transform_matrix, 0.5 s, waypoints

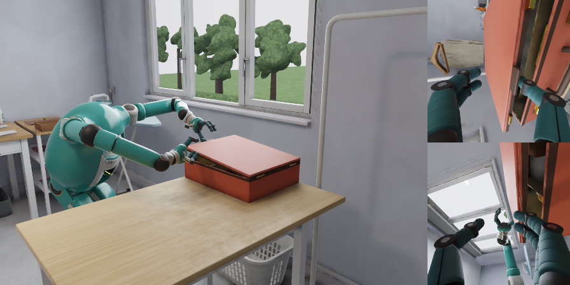R 670 -83 196, 23 97 6, -22 11 -97, 50, tips 0 -34 145, 12 33 146, -12 33 147. L 645 171 193, 84 -40 -37, -33 17 -93, 60, tips 0 39 146, 12 -38 147, -12 -38 147. Base. Camera 1332 -1538 624, -35 90 -25, 93 36 -1
right matrix: 0.949 -0.221 0.226 0.670 -0.205 0.114 0.972 -0.083 -0.240 -0.969 0.063 0.196; gripper: 0.050; thumb: 0.000 -0.034 0.145; index: 0.012 0.033 0.146; middle: -0.012 0.033 0.147
left matrix: -0.432 -0.332 0.839 0.645 -0.902 0.171 -0.397 0.171 -0.012 -0.928 -0.373 0.193; gripper: 0.060; thumb: 0.000 0.039 0.146; index: 0.012 -0.038 0.147; middle: -0.012 -0.038 0.147
base: 0.000 0.000 0.000

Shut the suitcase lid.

right matrix: 0.949 -0.220 0.226 0.670 -0.205 0.114 0.972 -0.084 -0.240 -0.969 0.063 0.196
left matrix: -0.432 -0.345 0.833 0.644 -0.902 0.178 -0.394 0.172 -0.012 -0.921 -0.388 0.173; gripper: 0.058; thumb: 0.000 0.036 0.146; middle: -0.012 -0.038 0.146
